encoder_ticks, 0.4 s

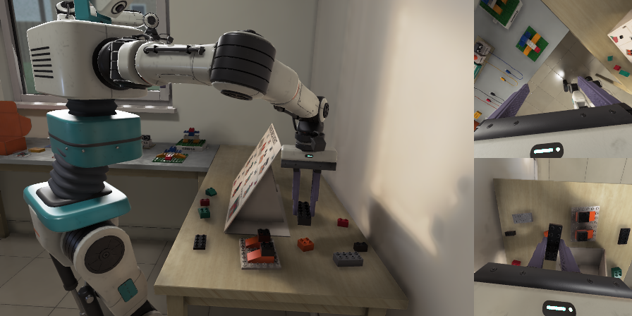R joints 83 91 -99 103 -94 73 -22, 351 -510 115, 1 -1 -100, -58 82 -1, 30. L joints -27 132 36 95 127 -89 27, 436 339 396, 0 0 -100, 0 -100 0, 128. Torso joints 389. Base. Camera -270 -864 445, 69 67 -27, 70 -72 3
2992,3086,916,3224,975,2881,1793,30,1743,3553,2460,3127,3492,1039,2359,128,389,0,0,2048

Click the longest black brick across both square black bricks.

2967,3210,866,3438,895,2839,1785,0,1744,3555,2462,3123,3494,1036,2357,128,386,0,0,2048
